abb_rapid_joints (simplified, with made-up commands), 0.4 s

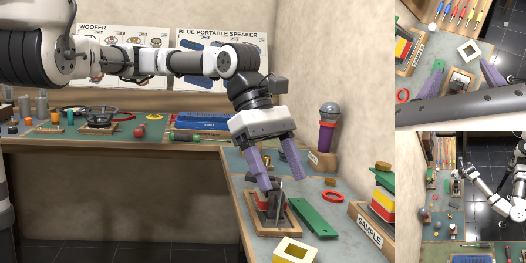R joints -63 84 89 135 91 58 3, 616 -159 111, 16 -58 -80, -97 -26 -1, 74. Torso joints 633. Base. Camera 316 -563 329, 32 90 -29, 94 -32 5
MoveAbsJ [-62.5,84.4,88.6,134.9,91.4,57.9,3.2], v10, fine, tool0;
g_MoveTo 73.7;
Set_torso [633.4];
Set_base [0.0,0.0,0.0];

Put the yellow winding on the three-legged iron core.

MoveAbsJ [-60.5,80.5,91.5,144.3,117.1,56.1,-28.8], v150, fine, tool0;
Set_base [0.1,0.0,0.0];
